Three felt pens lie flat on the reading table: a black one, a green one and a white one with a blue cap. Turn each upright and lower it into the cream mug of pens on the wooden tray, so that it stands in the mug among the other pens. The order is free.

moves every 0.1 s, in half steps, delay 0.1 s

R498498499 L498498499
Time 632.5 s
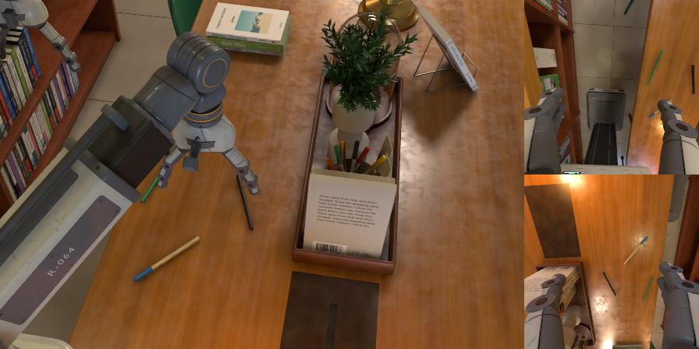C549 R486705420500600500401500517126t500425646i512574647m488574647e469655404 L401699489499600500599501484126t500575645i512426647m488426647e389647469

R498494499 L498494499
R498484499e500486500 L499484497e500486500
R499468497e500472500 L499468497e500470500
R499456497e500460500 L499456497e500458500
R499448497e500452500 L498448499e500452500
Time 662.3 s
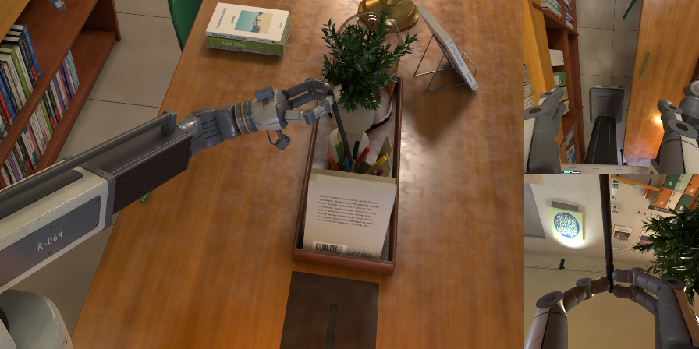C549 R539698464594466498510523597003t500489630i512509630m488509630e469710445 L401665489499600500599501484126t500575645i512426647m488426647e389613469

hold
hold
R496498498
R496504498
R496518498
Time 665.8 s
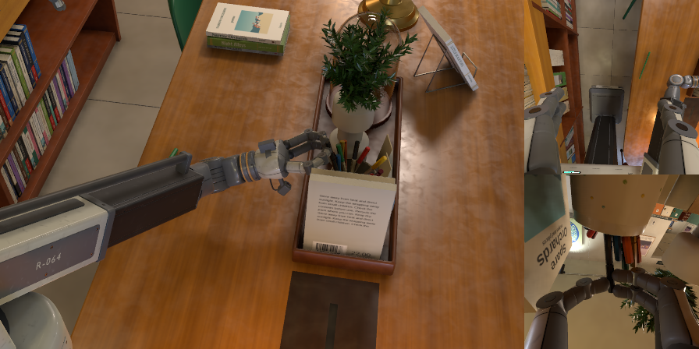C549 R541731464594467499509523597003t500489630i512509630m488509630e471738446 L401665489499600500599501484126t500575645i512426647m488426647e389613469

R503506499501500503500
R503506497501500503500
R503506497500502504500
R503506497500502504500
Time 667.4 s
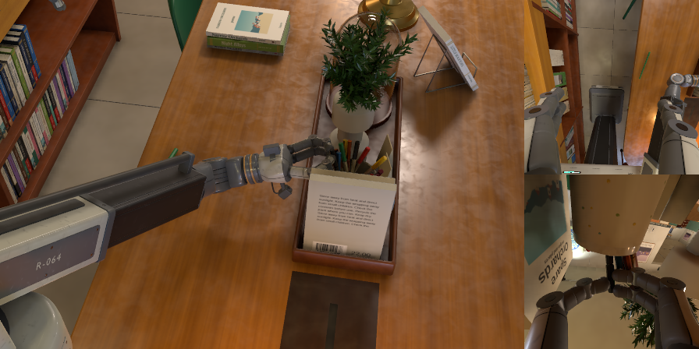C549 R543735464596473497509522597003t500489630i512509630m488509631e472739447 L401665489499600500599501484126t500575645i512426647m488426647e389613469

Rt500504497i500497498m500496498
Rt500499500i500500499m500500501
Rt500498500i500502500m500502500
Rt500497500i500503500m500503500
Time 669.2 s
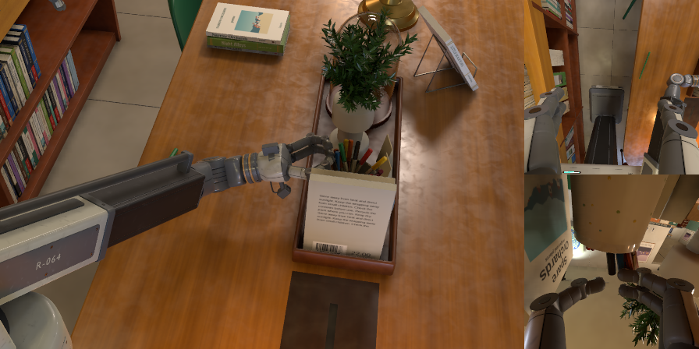C549 R542735464596473498509523597015t500483630i512515630m488516631e471738447 L401665489499600500599501484126t500575645i512426647m488426647e389613469

R460494511491492516500
R444502517484488526500t500497500i500504500m500503500
R428510525479486537500
R419516530476484544500
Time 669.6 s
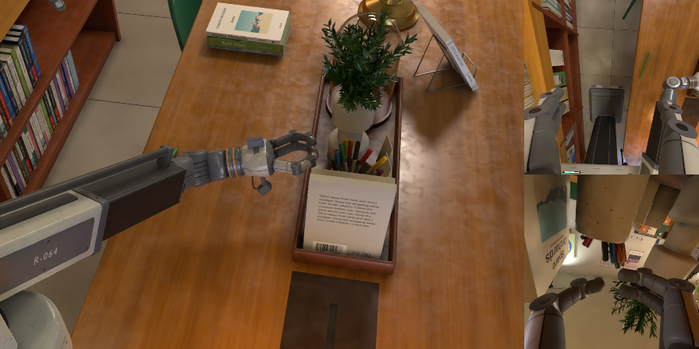C549 R531736468599491507497533594020t500481630i512518630m488518631e460729444 L401665489499600500599501484126t500575645i512426647m488426647e389613469

R414522532475484548500
R413524534474486550500
R412526536474486550500
R414524536476486550500
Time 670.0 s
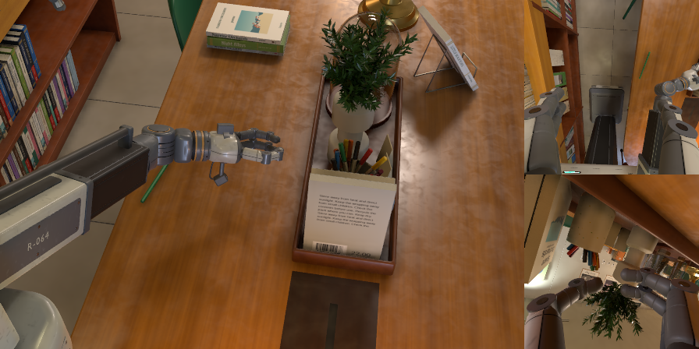C549 R513743476595528516473544585022t500480630i512519630m488519631e446715445 L401665489499600500599501484126t500575645i512426647m488426647e389613469

R416526537476484550500
R416528537476482550500
R416530537476480550500
R418530536477480551500
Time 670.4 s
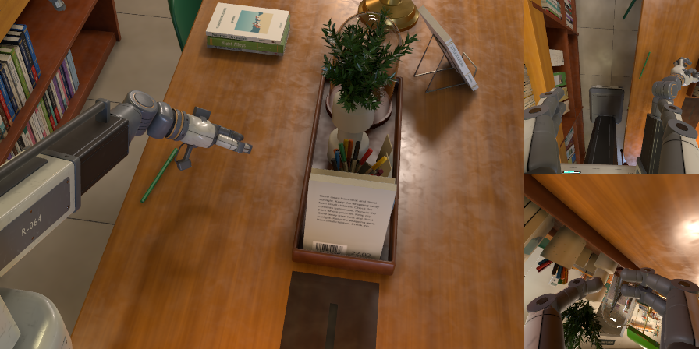C549 R495750484576562519446544572022t500480630i512519630m488519631e440704450 L401665489499600500599501484126t500575645i512426647m488426647e389613469

R419532534477478551500
R421536535477478551500
R424538534479478552500
R426538535479478552500
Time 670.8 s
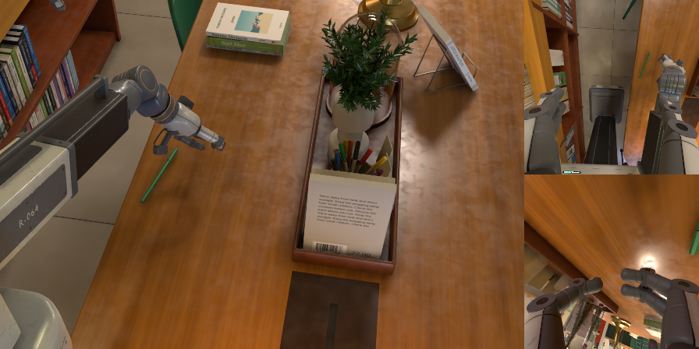C549 R479757491549585517425532558022t500480630i512519630m488519631e441699456 L401665489499600500599501484126t500575645i512426647m488426647e389613469

R426540533477478551500
R429540532476480549500
R442536527480482541500
R456532520484486532500
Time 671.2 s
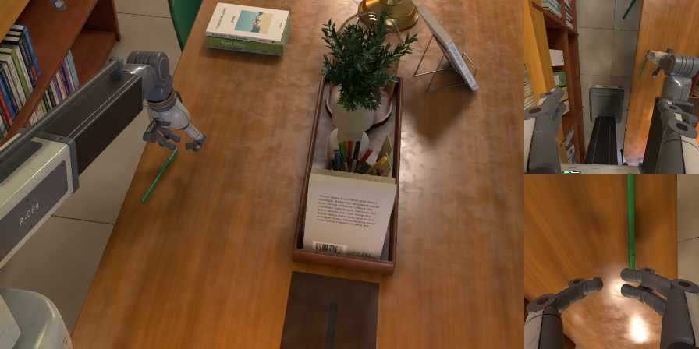C549 R462767499511599506409508540022t500480630i512519630m488519631e446700472 L401665489499600500599501484126t500575645i512426647m488426647e389613469

R473528512490492522500
R485522504494496513500
R494512499
hold
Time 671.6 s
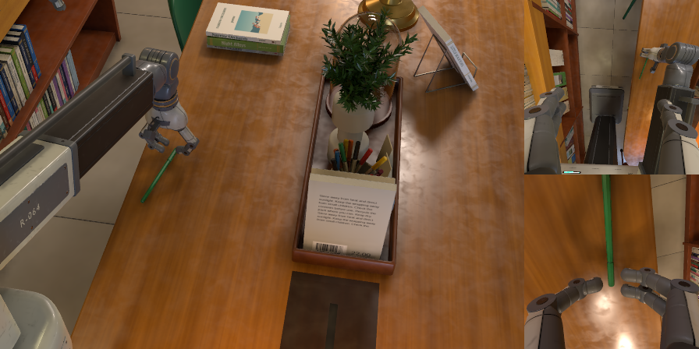C549 R457772501500600501407500536022t500480630i512519630m488519631e449704477 L401665489499600500599501484126t500575645i512426647m488426647e389613468

hold
hold
R501504498501502498500
R502516496503504499500
R502522496
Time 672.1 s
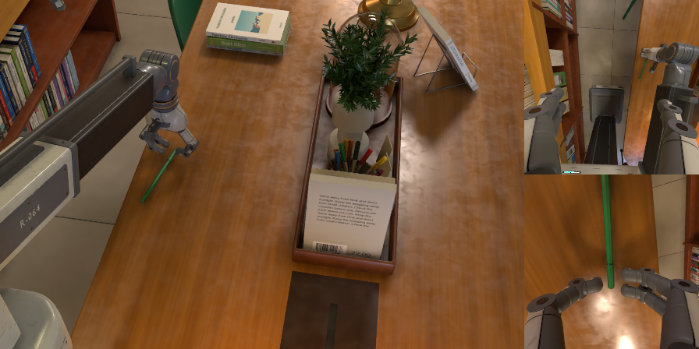C549 R458774501501600502407500537022t500480630i512519630m488519631e449706477 L401665489499600500599501484126t500575645i512426647m488426647e389613469

R502520496503502499500
R501514498
R499508497
Rt500506500i500496501m500495500
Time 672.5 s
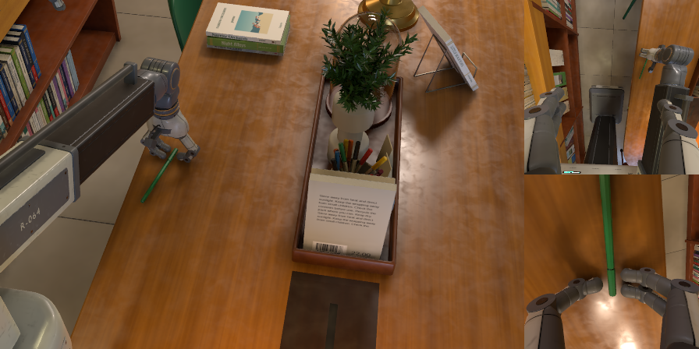C549 R458777501501600503407500538022t500480629i512519630m488519630e449708476 L401665489499600500599501484126t500575645i512426647m488426647e389613469

R499506497
R499504497
Ri500496501m500496501
Rt500502501i500496501m500496501
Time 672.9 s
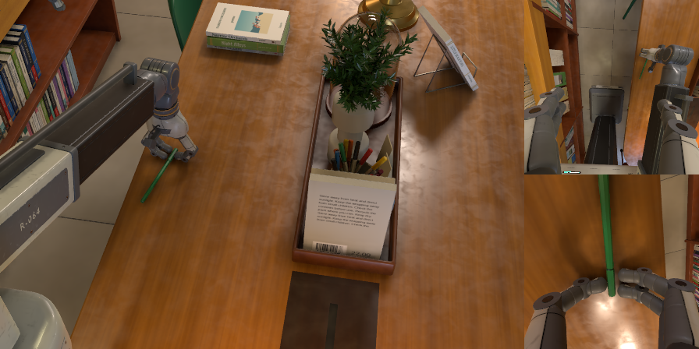C549 R458777501501600503407500538011t500486629i512515629m488514630e449708476 L401665489499600500599501484126t500575645i512426647m488426647e389613469

Rt500502501i500496501m500495500
Rt500503501i500496501m500495500
Rt500498500i500496501m500495500
R499504497t500500499i500499500m500499499
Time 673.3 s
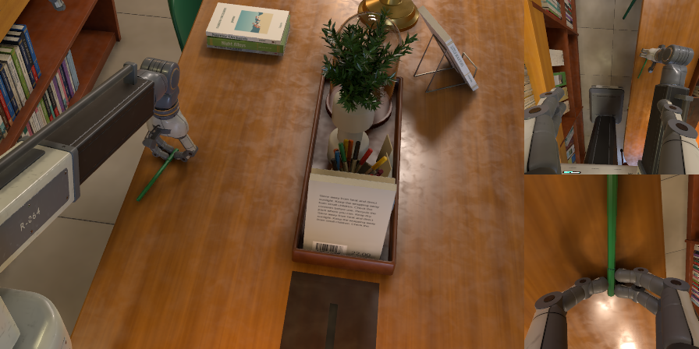C549 R458777501501600503407500538006t500487629i512511630m488509631e449708476 L401665489499600500599501484126t500575645i512426647m488426647e389613469

R501504498t500504498i500498499m500497498
Rt500508496i500496498m500496497
Rt500509496i500495498m500494497
Rt500506497i500496499m500495498
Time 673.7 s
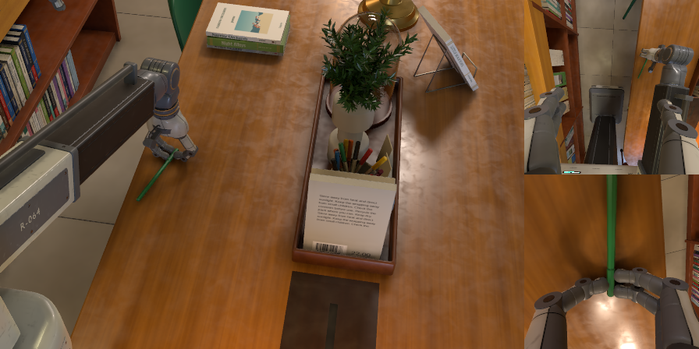C549 R458777501501600503407500538004t500489628i512511629m488509630e449708476 L401665489499600500599501484126t500575645i512426647m488426647e389613469

Rt500503499i500498500m500497499
Rt500501500m500498500
Ri500499500
hold
